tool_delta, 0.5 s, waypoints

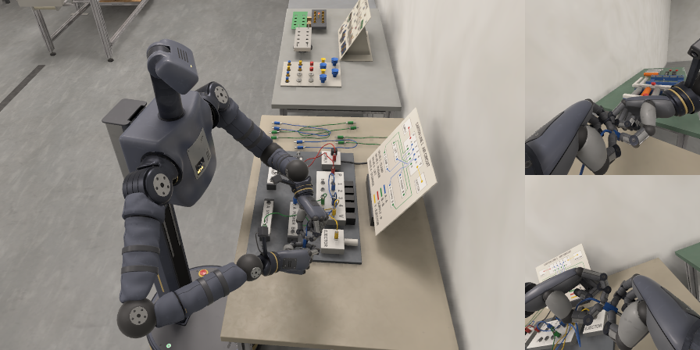R 87 1048 868, 33 44 84, 93 -2 -36, 2, tips 17 34 107, 18 57 108, 7 45 63, -10 43 56, -22 42 51. L 88 1035 871, -21 80 -56, -66 31 69, 0, tips 18 -37 105, 19 -56 107, 7 -43 64, -9 -41 57, -21 -40 52. Base. Camera 1250, -3 66 75, 100 4 0

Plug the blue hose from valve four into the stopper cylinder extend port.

R501500500500500500509t500495500i499508500m500500502r500499502l500499502 L499501502500500500501t501495498i501506498m500499499r499498499l500498499 B500500500
